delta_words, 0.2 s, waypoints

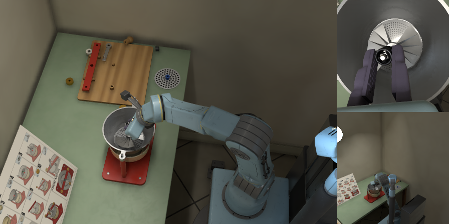R -71 1281 794, -53 82 22, 39 0 92, 19. Base. Camera 1473, 4 84 55, 100 -4 0

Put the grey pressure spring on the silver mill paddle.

R down 25 tipaway 0 close 19 B500500500
